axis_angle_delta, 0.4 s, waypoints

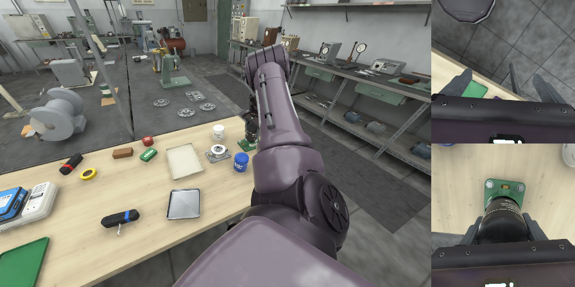R 338 -730 81, 0 0 -100, 96 -29 0, 68. L 363 358 278, 0 0 -100, 0 100 0, 110. Base. Head -54 41. Camera 104 -70 592, 44 -61 -66, -81 -59 0

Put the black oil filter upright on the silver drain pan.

right position: 0.1 0.4 3.0; rotation: 0.36 0.71 -0.61 0.1; gripper: 5.8
left position: 0.0 0.0 0.0; rotation: -0.80 -0.56 0.22 0.1
base: 0.0 0.0 0.0
head: 0.2 0.1
